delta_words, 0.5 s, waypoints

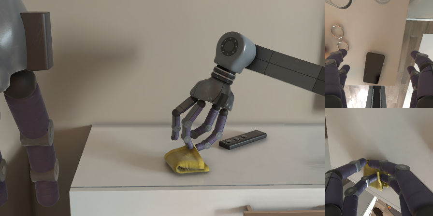R 82 392 979, -40 91 -9, 86 41 32, 5, tips 22 -39 176, 22 -14 164, -22 9 174, -22 -13 175. L -115 169 219, 0 100 0, -5 0 100, 151, tips 22 88 176, 22 -88 176, -22 -88 176, -22 88 176. Camera 444, 0 29 96, 100 -1 0

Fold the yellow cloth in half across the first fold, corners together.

R up 5 away 2 tipaway 3 tipright 12 open 38t500507500i500546512m500522502r500479501 L right 0
